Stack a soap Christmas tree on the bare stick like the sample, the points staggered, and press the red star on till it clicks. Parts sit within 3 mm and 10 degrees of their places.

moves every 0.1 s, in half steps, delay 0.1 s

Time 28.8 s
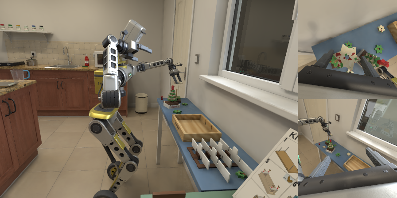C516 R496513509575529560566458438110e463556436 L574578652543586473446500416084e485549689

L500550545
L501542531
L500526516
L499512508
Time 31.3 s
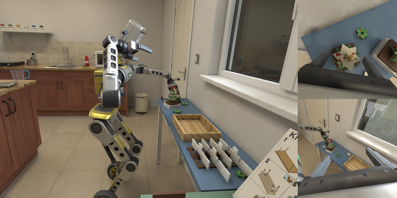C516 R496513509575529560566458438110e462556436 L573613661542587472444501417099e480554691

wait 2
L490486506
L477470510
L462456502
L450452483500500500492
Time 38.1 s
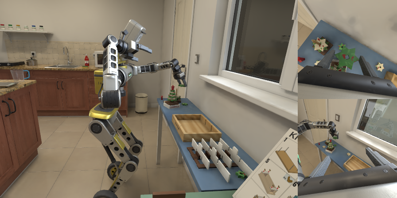C516 R496513509575529560566458438110e463556436 L579578625545587519540499408075e512548671

L478486578500464500500
L478494578500464500500
L479508577501464502500
L482522574501464502500
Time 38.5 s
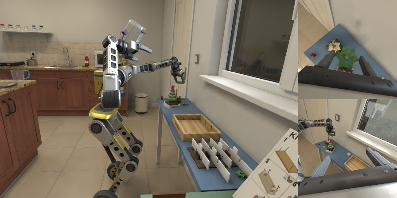C516 R496513509575529560566458438110e463556436 L575575642539587531563499422075e506547677

L489540566500468500500
L495554558500476500500
L500552543500486500500
L502540530500492500500
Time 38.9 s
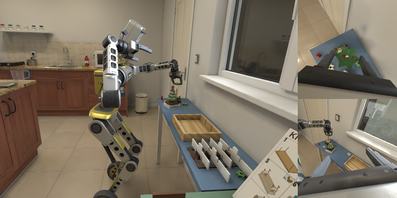C516 R496513509575529560566458438110e463556436 L572583658529587540581499442075e501550681

L503524516
L501512507
L500504503
hold
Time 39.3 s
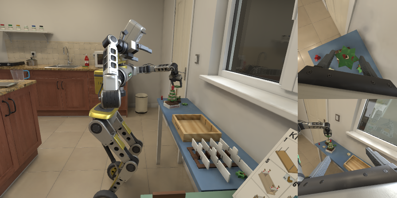C516 R496513509575529560566458438110e463556436 L573589663528587541583499445075e499552682

hold
hold
L502504499
L503510497501502502500
L502516499
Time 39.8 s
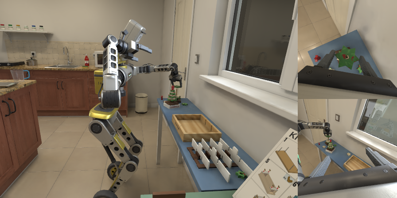C516 R496513509575529560566458438110e463556436 L572589663528587541583499445075e499552682

L500518500
L500520500
L500524500
L500538500e498500501
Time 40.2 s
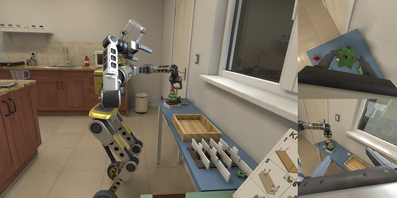C516 R496513509575529560566458438110e463556436 L573593663527587541583500444075e499553682

L500552500e498504501
L500558500e496516501
L499558498e497520500
L500542500e497512500
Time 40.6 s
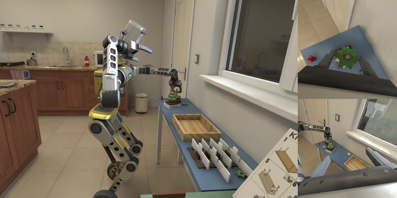C516 R496513509575529560566458438110e462556436 L573603663527587541583501444075e499555682

L500524500500500500514e502506499
hold
hold
hold
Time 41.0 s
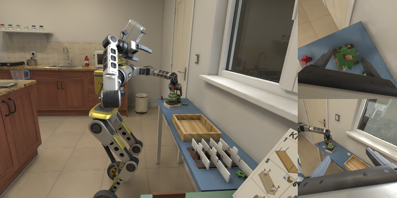C516 R496513509575529560566458438110e462556436 L573609663527587541583500444088e499556682

hold
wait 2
L495484494
L490462485
L485438473
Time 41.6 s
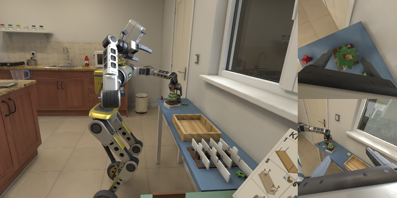C516 R496513509575529560566458438110e462556436 L572608662527587541583500444089e499556682

L482424465500502500487
L486418448500508500500
L493422434500512500500
L504436419502516499500
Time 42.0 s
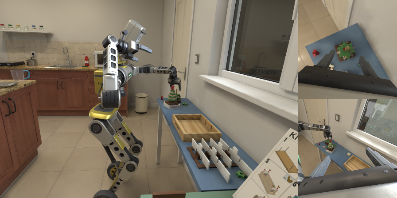C516 R496513509575529560566458438110e462556436 L569593655529587540581500442076e501552681

L515452407502518499500
L524470399500518500500e560484447
L529484397500518500500e556472443
Re497500500 L532496397502520499500e552474438
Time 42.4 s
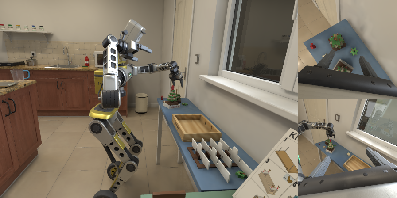C516 R496513509575529559566458438110e463556436 L572582635534586537573500432076e512549672

L534504396502520499500
L535512397500520500500
L534520399499520498500
L533532402499520498500
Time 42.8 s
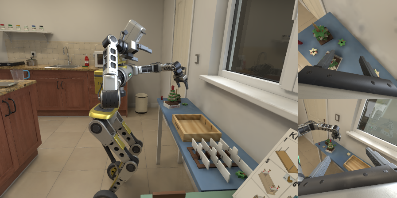C516 R496513509575529559566458438110e462556436 L579582613540586532563500422076e523546658

L532540403499520498500
L530548407500520497500
L528556411500520497500
L528560414502520499500
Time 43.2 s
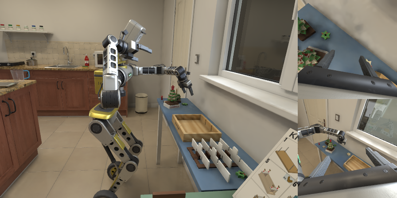C516 R496513509575529559566458438110e462556436 L585589594544586527552500415076e530549642

L528562414500520500500
L530564415499520498500
L528564420500518497500
L526564429500514497500
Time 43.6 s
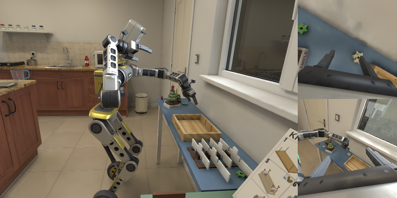C516 R496513509575529559566458438110e462556436 L592603573548585520538500407076e533555627

L525562444499510498500
L522554467
L516544488
L509526498
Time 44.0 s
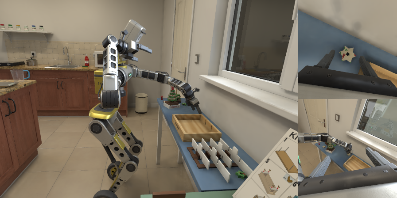C516 R496513509575529559566458438110e462556436 L597616561550585516531500405076e532562613

hold
L501500502
hold
hold
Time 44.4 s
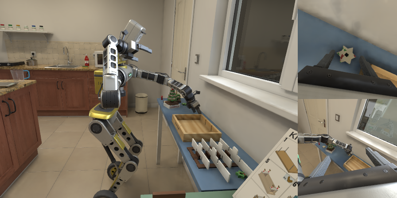C516 R496513509575529560566458438110e462556436 L598619561550585516531500405076e532563612

hold
L503510500
L507520502
L507524502
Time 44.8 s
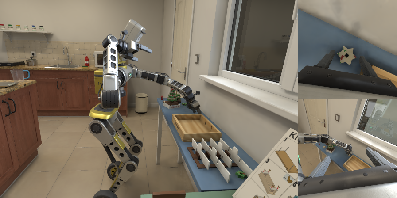C516 R496513509575529560566458438110e462556436 L599620561550585516531500405076e532564612

L505520503
L503512503
L501504502
hold
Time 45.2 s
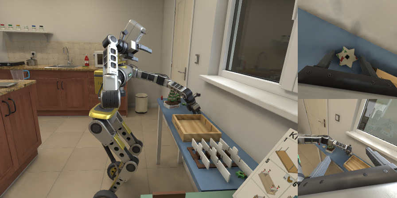C516 R496513509575529560566458438110e462556436 L600624562550585516531500405076e531566611

L500500500501500502460
L500500500501500502460
L499500498500500500460
L500500500499500498490
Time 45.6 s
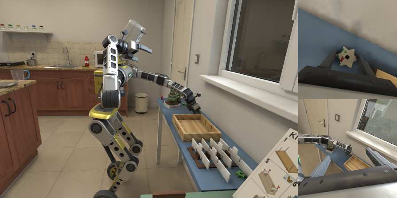C516 R496513509575529560566458438110e462556436 L600624562550585516531500405066e531566610

L500498500500500500490
L494482500500500500490
L489466502
L484454522
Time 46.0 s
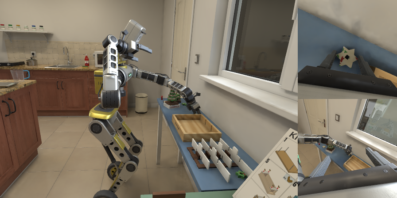C516 R496513509575529560566458438110e462556436 L599622561550585516531500405066e531565611

L482448543
L479444567500498500500
L478448581
L479452591501496502500
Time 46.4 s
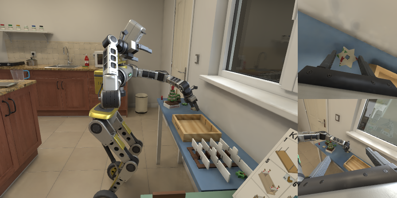C516 R496513509575529560566458438110e462556436 L595611572551585516531500405066e533560624

L480452592501494502500
L478454594e479470588
L478456594500496503500
L478456594500494503500
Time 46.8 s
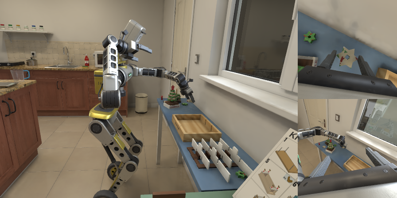C516 R496513509575529560566458438110e462556436 L590601592550585518534500406066e529554643

L480454592500494500500
L480454592500496500500
L480456592500496500500
L480456592501496502500
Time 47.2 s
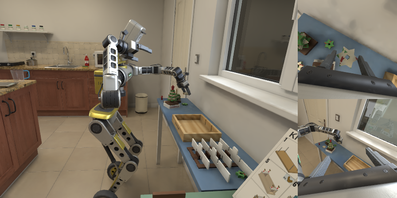C516 R496513509575529560566458438110e462556436 L586591611549585519537500407066e522550660

L480456592501496502500
L479454591500494500500
L477458592
L478464594500496500500
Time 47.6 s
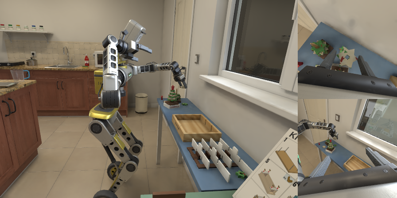C516 R496513509575529560566458438110e462556436 L581581631548585521540500408066e511547673

L478474596501496502500
L479490588500496500500e441494539
L481510578500496500500
L484532564
